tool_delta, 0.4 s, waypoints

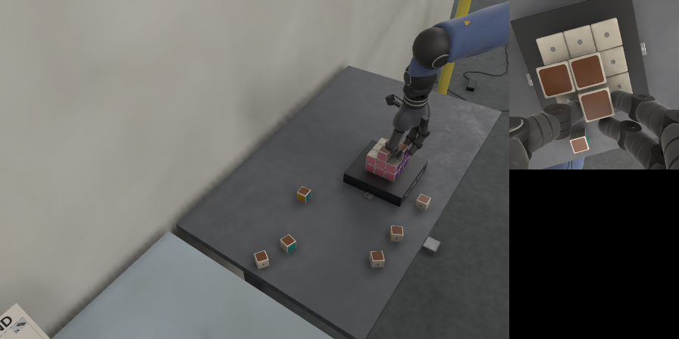R 364 875 949, 2 100 8, 83 -6 56, 19, tips 0 -22 176, 15 25 179, -15 15 176. Base. Camera 1013, -6 70 72, 100 8 0

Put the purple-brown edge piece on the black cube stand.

R500499505500500500485t500502500i500497499m500500500 B500500500
